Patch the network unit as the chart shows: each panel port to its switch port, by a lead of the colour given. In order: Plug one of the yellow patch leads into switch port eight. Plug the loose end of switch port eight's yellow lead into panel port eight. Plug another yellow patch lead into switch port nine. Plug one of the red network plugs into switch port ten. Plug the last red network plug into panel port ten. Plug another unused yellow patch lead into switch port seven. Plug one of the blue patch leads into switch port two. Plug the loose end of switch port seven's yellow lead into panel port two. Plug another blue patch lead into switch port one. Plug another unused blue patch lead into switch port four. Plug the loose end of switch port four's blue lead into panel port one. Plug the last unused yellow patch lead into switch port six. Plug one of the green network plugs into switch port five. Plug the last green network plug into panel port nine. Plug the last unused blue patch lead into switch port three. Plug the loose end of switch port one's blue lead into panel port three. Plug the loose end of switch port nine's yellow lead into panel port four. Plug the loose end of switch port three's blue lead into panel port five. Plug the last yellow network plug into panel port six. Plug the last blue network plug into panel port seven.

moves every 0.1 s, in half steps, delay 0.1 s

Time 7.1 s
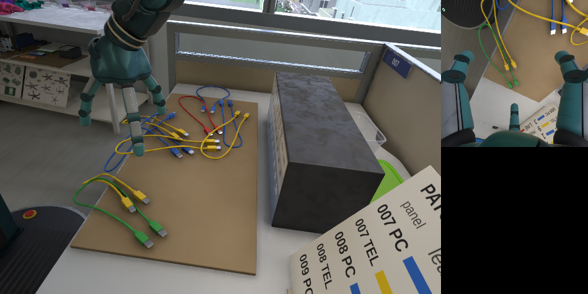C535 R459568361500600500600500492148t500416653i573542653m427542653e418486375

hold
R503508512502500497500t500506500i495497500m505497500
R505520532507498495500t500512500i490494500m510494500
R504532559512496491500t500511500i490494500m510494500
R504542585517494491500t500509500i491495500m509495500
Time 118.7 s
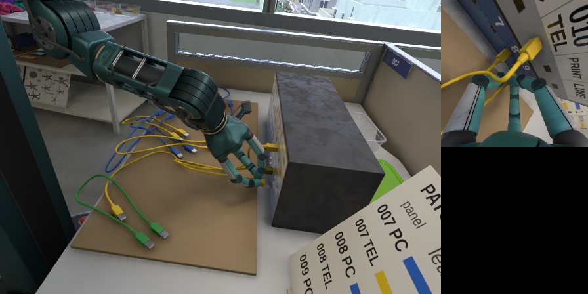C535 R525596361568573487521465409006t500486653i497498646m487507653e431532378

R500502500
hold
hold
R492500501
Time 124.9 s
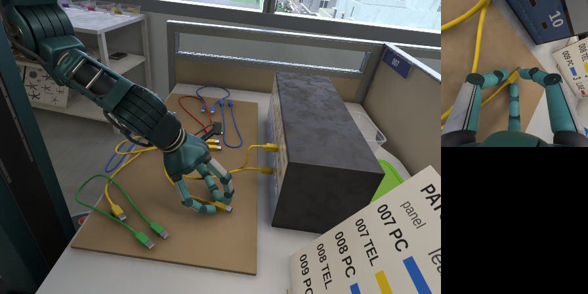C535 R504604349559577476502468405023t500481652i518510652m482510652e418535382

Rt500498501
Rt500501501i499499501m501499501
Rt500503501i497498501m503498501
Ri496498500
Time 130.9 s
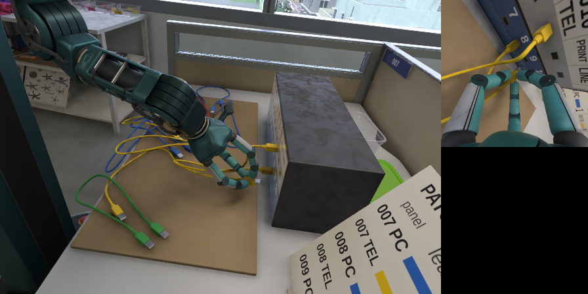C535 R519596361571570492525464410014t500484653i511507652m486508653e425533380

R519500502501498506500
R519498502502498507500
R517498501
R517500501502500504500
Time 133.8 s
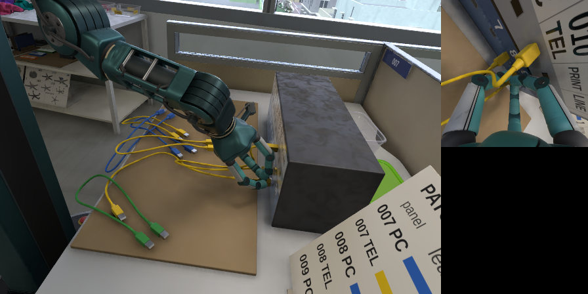C535 R528596361566574494528467410004t500485653i499500645m487508653e437529375

Rt500494499i518510506m496502499
R500502500t500491500i519511506m493504500
R493504499499500492500t500491501m492505501
R490504500498502483500t500493501i515509505m495503501
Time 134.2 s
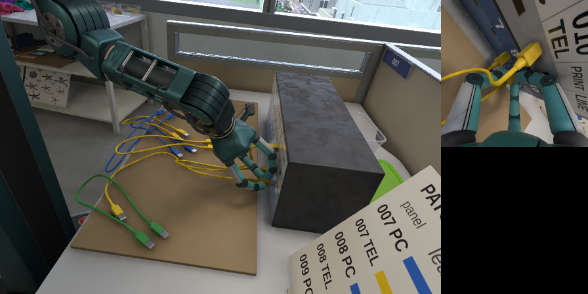C535 R527597361567574494528467410019t500478652i511506649m483510652e437530375

R489506501498502480500t500498500i514508504
R486508502496502482500t500504500i504502503m503498500
R483510502496502482500t500505500i497498500m504497500
R483510502498502483500t500505500
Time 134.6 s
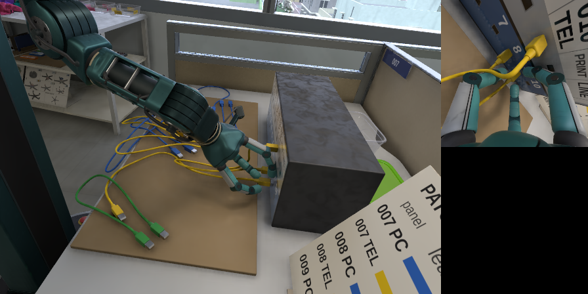C535 R525598361576564491522462410031t500477652i522513654m481511653e430532378

R490506500499500489500t500503499i494497497m504498498
Rt500507497i490494495m510494495
R500500500t500502499i497498499m503498499
Rt500505499i495497498m506497498
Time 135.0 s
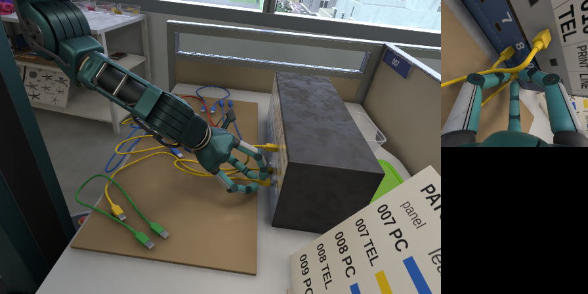C535 R524599361581558491519459411014t500483651i513507650m488507650e426533379

Rt500501502i501501503m499501503
Ri500500502m500500502
Rt500502501i500500502m501500502
Rt500504500i497498500m503498500
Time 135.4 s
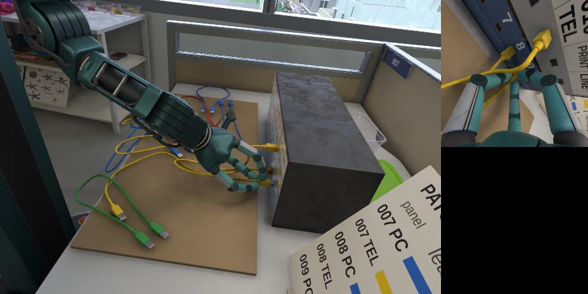C535 R524599361581559491519460411013t500485652i513507652m488507652e426533379

Rt500505500i496498500m504498500
Rt500499500i496498500m501500500
Rt500502499i499500500m502499499
Rt500508496i492496495m509495495
Rt500514494i487492491m515491491
Rt500512495i488493493m514492492
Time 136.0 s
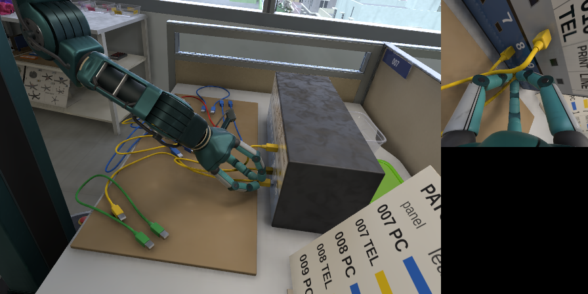C535 R524598361581559491519460411007t500487653i510506652m490506652e426533379

Ri488493493
Rt500513493i487492492m516491490
Rt500514493i485492491m517490489
Rt500515492i485491490m518490488
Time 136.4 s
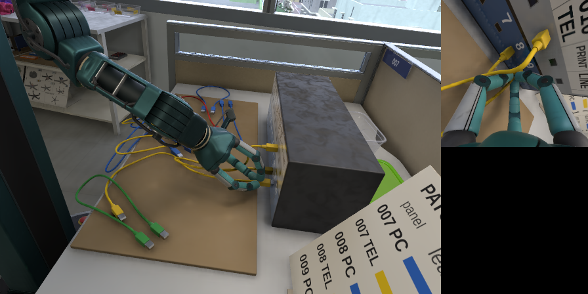C535 R523598361581558491519459411005t500488653i508505651m491505652e426533379

hold
Rt500510494i490494494m513493492
Rt500506497i496498498m507496496
hold
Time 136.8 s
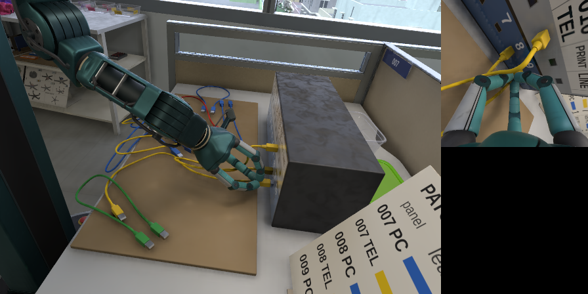C535 R523598361581558491519459411003t500489652i507504650m491505652e426533379

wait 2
R504500501
R506498502
R510496500
R514496498
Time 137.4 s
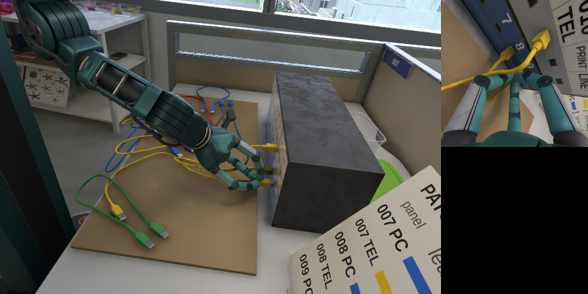C535 R524598361580559491519460411004t500488653i507504650m490506653e426533379

R517496498
R520496498
R522496497
R524494496
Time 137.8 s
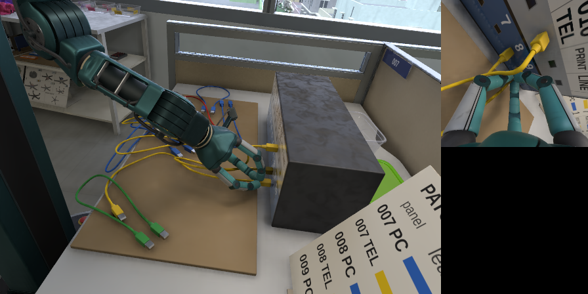C535 R524598361580559491519460410004t500488652i506504650m490506653e427533379

R524494496
hold
hold
hold
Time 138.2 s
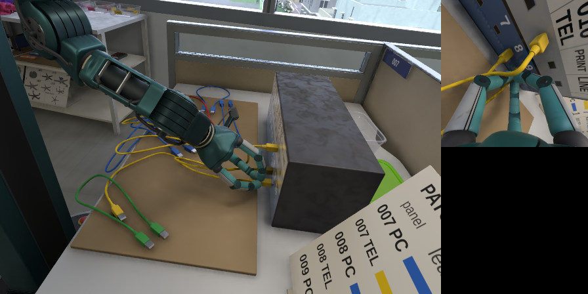C535 R524598361580560491520460410004t500489652i506503650m489506652e428533379

R522494495
R522492495
hold
hold
hold
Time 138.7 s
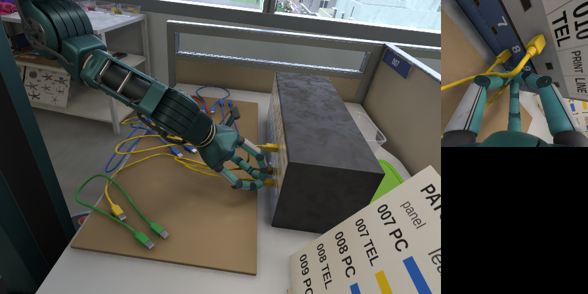C535 R525597361580560491520460410003t500489652i505503650m489506653e428533378

hold
hold
R510498497
R504500498
